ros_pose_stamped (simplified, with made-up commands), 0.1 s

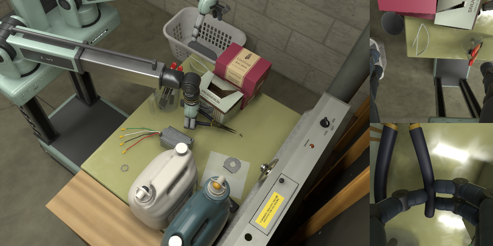R 712 86 39, 9 0 -100, 33 -94 3, 5, tips 0 -13 129, 12 10 131, -12 9 130. L 598 304 323, 1 0 -100, 0 -100 0, 126, tips 0 75 145, 12 -74 147, -12 -74 147. Camera 1106 -534 1256, -30 42 -86, 80 60 2
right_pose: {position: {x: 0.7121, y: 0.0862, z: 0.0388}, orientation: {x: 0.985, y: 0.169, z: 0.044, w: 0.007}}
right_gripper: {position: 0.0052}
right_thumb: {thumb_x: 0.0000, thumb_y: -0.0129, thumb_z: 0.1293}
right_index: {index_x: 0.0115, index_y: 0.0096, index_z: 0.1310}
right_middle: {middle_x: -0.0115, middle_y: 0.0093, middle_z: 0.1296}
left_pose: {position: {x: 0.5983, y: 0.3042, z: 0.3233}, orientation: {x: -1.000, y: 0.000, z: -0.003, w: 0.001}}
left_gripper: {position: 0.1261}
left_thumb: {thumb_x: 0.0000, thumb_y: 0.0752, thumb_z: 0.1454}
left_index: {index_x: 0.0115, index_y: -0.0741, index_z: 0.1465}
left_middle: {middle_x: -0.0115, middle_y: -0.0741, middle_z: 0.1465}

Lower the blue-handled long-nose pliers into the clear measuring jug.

right_pose: {position: {x: 0.7108, y: 0.0863, z: 0.0883}, orientation: {x: 0.985, y: 0.165, z: 0.045, w: 0.001}}
right_gripper: {position: 0.0000}
right_thumb: {thumb_x: 0.0000, thumb_y: 0.0049, thumb_z: 0.1166}
right_index: {index_x: 0.0115, index_y: -0.0073, index_z: 0.1200}
right_middle: {middle_x: -0.0115, middle_y: -0.0042, middle_z: 0.1217}
left_pose: {position: {x: 0.5982, y: 0.3042, z: 0.3234}, orientation: {x: -1.000, y: 0.000, z: -0.004, w: 0.001}}
